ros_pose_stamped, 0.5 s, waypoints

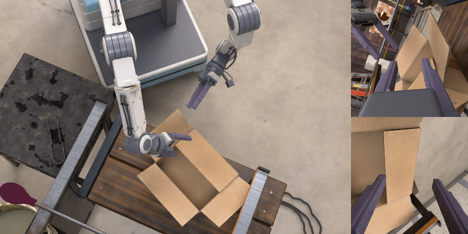R 851 -118 208, 4 61 -79, -29 76 57, 71. L 715 -16 180, 59 -79 -15, -47 -18 -87, 36. Camera 1232 -369 1802, -29 16 -94, 37 93 5
right_pose: {position: {x: 0.8506, y: -0.1176, z: 0.2077}, orientation: {x: -0.135, y: 0.937, z: 0.316, w: 0.068}}
right_gripper: {position: 0.0710}
left_pose: {position: {x: 0.7152, y: -0.0160, z: 0.1800}, orientation: {x: -0.411, y: 0.639, z: -0.649, w: 0.045}}
left_gripper: {position: 0.0361}

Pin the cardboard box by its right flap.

right_pose: {position: {x: 0.8509, y: -0.1176, z: 0.1332}, orientation: {x: -0.135, y: 0.937, z: 0.315, w: 0.068}}
left_pose: {position: {x: 0.7146, y: -0.0158, z: 0.1062}, orientation: {x: -0.411, y: 0.638, z: -0.649, w: 0.045}}
